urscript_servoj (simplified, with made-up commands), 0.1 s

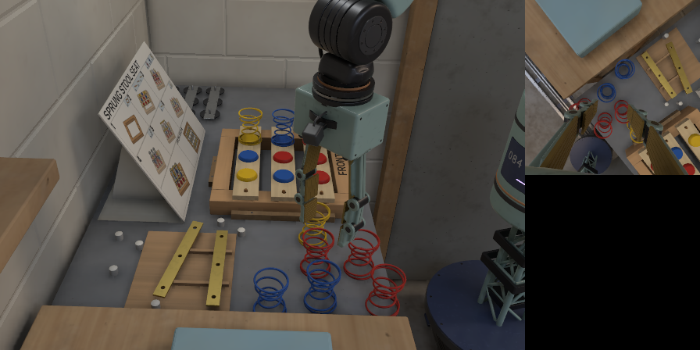R joints -20 42 91 -1 47 -7, 819 283 1019, -1 -1 -100, 47 -88 1, 75. Torso joints 171. Base. Camera 1137 931 1575, -24 -80 -55, -96 28 2
servoj([-0.3484, 0.7386, 1.5938, -0.0130, 0.8208, -0.1278])
rq_move(147)
set_torso([0.171])
set_base([0.000, 0.000, 0.0000])

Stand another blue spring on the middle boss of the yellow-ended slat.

servoj([-0.3676, 0.7764, 1.5668, 0.0034, 0.7972, -0.1217])
set_base([0.000, 0.000, -0.0002])
